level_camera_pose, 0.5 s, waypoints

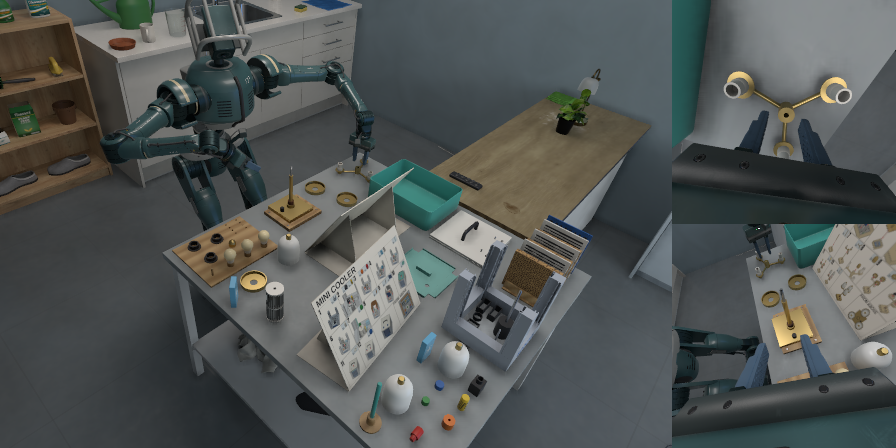R -227 910 1414, 56 67 49, 65 1 -76, 45. L 193 1118 1832, -1 100 0, -84 -1 54, 42. Base. Camera 1193, 5 63 77, 100 -8 0
R443728603556567549565501424045 L548780708499600500416499554042 B500500500

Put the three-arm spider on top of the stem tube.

R442727602558565549563502423045 L549780708499600499416500554042
